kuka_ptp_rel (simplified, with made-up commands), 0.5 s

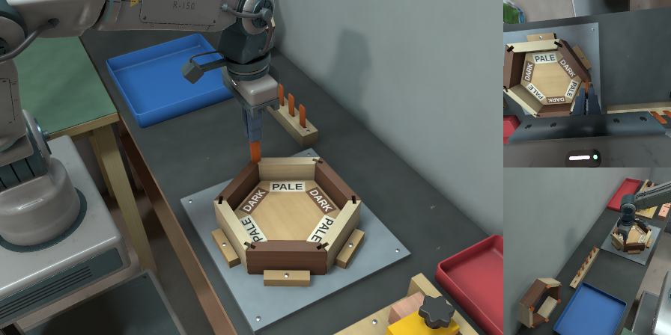R joints -90 -35 -93 118 -39 66 19, 425 -160 127, 0 0 -100, 7 100 0, 4. Torso joints 398. Camera 117 -742 654, 34 65 -68, 86 -51 -7

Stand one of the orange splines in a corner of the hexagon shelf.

PTP_REL {A1 -0.12, A2 -0.03, A3 -0.17, A4 0.17, A5 -0.14, A6 -0.17, A7 0.09}
GRIP(18.8)
